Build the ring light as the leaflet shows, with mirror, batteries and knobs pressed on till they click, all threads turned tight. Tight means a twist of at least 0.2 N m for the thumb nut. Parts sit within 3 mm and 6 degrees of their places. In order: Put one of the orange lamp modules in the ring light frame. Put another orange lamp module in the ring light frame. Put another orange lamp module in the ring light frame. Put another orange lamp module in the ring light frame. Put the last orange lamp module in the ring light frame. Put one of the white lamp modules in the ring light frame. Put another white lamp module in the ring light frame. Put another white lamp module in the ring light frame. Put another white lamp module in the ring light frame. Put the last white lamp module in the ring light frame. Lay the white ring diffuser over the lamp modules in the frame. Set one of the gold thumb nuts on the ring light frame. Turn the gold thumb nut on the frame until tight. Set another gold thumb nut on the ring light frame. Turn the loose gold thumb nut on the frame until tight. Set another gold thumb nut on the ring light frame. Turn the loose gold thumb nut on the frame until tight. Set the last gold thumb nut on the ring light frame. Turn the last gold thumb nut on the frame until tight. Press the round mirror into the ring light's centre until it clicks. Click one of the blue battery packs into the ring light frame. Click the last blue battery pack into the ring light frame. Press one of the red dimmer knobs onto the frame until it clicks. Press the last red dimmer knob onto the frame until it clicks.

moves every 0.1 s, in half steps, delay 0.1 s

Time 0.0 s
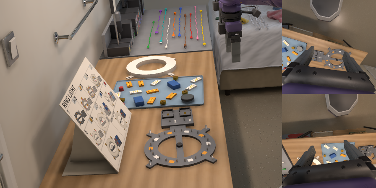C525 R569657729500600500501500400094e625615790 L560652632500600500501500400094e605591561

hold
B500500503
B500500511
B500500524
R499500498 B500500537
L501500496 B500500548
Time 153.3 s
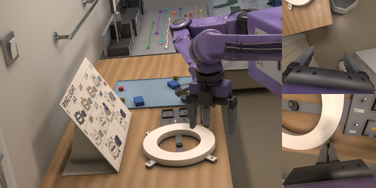C525 R531712625500600500483500599009e522647708 L524652508500600500587500451094e605601491

R499516498499636498500e497492499
R499516498500636500500e497496497
R499518498499636498500e498496494
R499518498499636498500e498496494
R499518498499636498500e497492499
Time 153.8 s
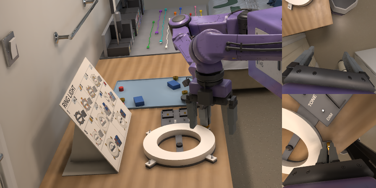C525 R532712625500600500573500568009e521644708 L524651508500600500587500451094e605601491

R499518496500636500500e495494497
R499518496500636500500e495494497
R499518498500636500500e496494493
R497516499500630500500e497496497
R495506497500594500500e497490497
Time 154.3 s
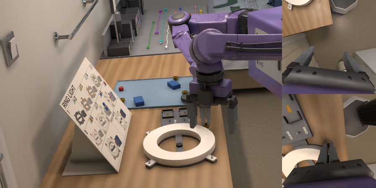C525 R532712625500600500597500477009e521640707 L524651508500600500587500451094e605601491

R495494497500552500500
R494488500
R498484501500506500530
hold
hold
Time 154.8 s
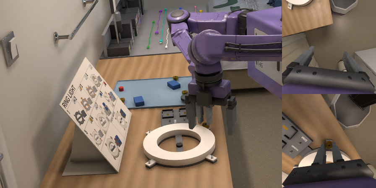C525 R531710625500600500585500448037e520638707 L523652508500600500587500451094e605601491

hold
hold
hold
hold
R501508502
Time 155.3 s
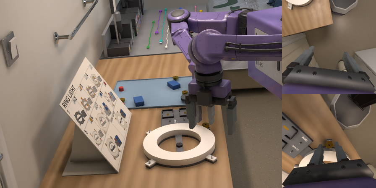C525 R531710625500600500585500448038e520637707 L523652508500600500587500451094e605601491

R501514502
R501520504
R501520502
R500516500
R500512500
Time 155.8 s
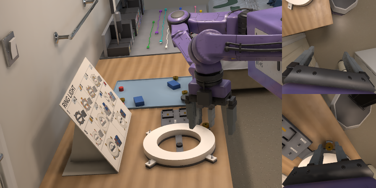C525 R532713626500600500585500448038e520639707 L523652508500600500587500451094e605601491

hold
hold
hold
R500500500500500500474
hold
hold
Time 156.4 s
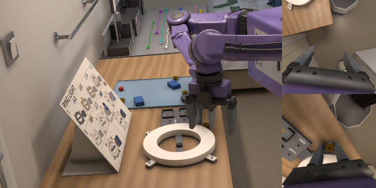C525 R532714626500600500585500448038e520639707 L523652508500600500587500451094e605601491

hold
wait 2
R500500500500510500500
R500500500500522500500e501506504
R500500500500532500500
R500500500500534500500
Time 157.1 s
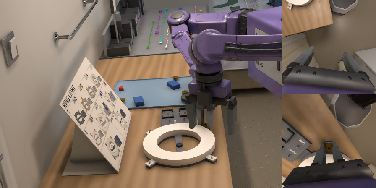C525 R532714625500600500582500442025e520640707 L523652508500600500587500451094e605601491

R500500500500528500500
R500500500500520500500
R500500500500514500500
R500500500500512500500
R500500500500512500500
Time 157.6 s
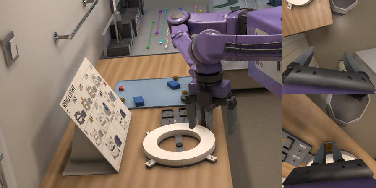C525 R532714625500600500571500430024e520639706 L523652508500600500587500451094e605601491

R500500500500512500500
R500500500500518500500
R500500500500524500500
R500500500500530500500
R500500500500532500500
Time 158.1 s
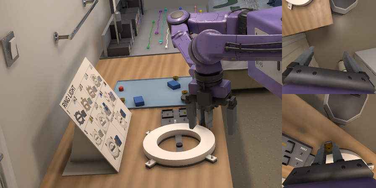C525 R532714625500600500562500422024e520638706 L523652508500600500587500451094e605601491

R500500500500534500500e501502502
R500500500500534500500
R500500500500498500500
R500500500500488500500
hold
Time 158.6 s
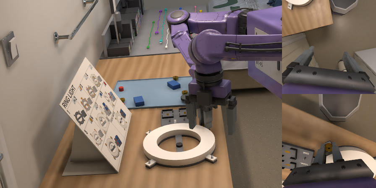C525 R532714625500600500547500412023e520638706 L523652508500600500587500451094e605601491

hold
hold
R500500500500498500510
R500496500500498500508
R499476503500496500500
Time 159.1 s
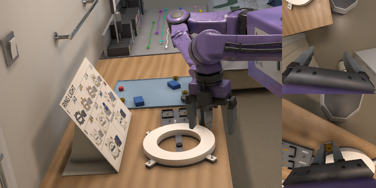C525 R532714625500600500552500414033e520638706 L523652508500600500587500451094e605601491

R492458509500494500500
R465456534500486500500
R436470563500480500511
R412486587500474500500e562504589
R405496596500472500500e564514582
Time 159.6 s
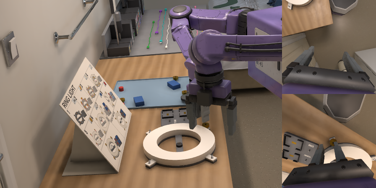C525 R527708630500600500558500418042e524634712 L523652508500600500587500451094e605601491

R402500599500470500500e564516570
R402500599502470499500
R402500599503470501500
R400500600501470502500
R400500600501470502500
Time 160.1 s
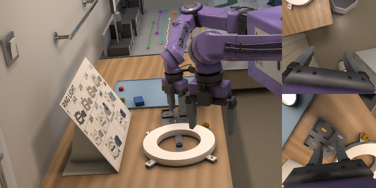C525 R506707650500600500574500432042e537637727 L523652508500600500587500451094e605601491

R400500600500470500500
R402500599500468500500
R401500597501468502500e504506505
R401500597501470502500e496506499
R401500597501470502500e487506494
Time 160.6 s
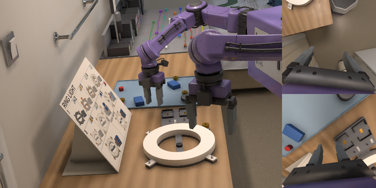C525 R484707672501600499587499451042e542637731 L523652508500600500587500451094e605601491

R400498600501470502500e479504486
R401500597501470502500e474506479 Le499502498
R402500595503470501500e468506472
R407502589503472501500e462506466
R423508575501476502500e464508467
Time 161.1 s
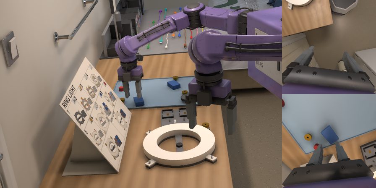C525 R463707693501600499596499471042e538638728 L523652508500600500587500451094e605602491

R443512556501482502500e467510471
R466516532501488502500
R483516512
R494512502
R499508498
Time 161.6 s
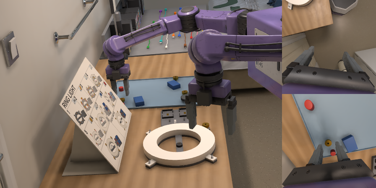C525 R452709704501600499599499484042e532640723 L523652508500600500587500451094e605602490

R500504500
hold
hold
hold
R501512502
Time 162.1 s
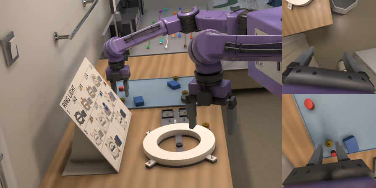C525 R451711704500600500599500484042e532640722 L523652508500600500587500451094e605602491

R499522504
R499532504
R499530503
R500522500
hold
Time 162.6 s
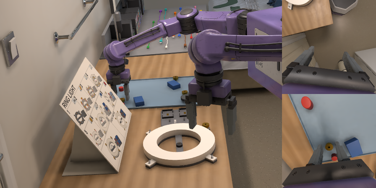C525 R451716705500600500599500484042e531642722 L523652508500600500587500451094e605602491

hold
R500500500500500500475
hold
hold
hold
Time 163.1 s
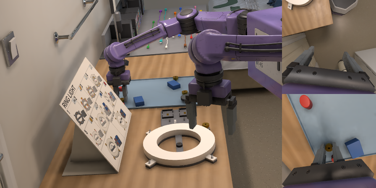C525 R451716705500600500599500484025e531642722 L523652508500600500587500451094e605602491

R500496500
R502478499500498500491
R508456499500494500500
R535440497500482500500
R570440494500470500500
R603458492500460500500
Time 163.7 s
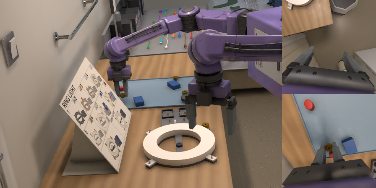C525 R454709704500600500599500489025e533640724 L523652508500600500587500451094e605602491

R622478486500458500500
R624494468499456498500
R615498446499456498500
R591500416499454498500
R566500393499456498500
